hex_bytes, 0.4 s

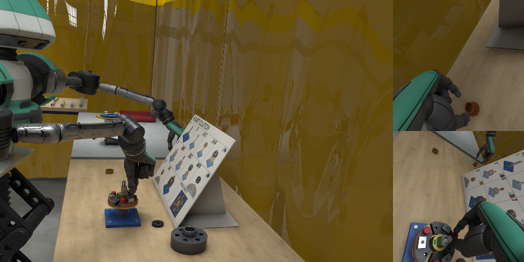R -148 386 1005, 1 100 0, 17 0 99, 2, tips 15 35 125, 16 58 126, 7 45 63, -10 43 56, -22 42 51. L -48 419 1553, -1 100 1, -96 -1 27, 20, tips 15 -22 124, 15 -71 126, 6 -44 74, -10 -40 66, -21 -39 60. Base. Camera 1337, 2 20 98, 100 -9 0

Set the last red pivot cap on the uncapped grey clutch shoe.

7FD7FC85279F8197FEFFF800800800800800800800800800800800800800800800800800800800800800C96800800800800800800800800800800800800800800800800800800
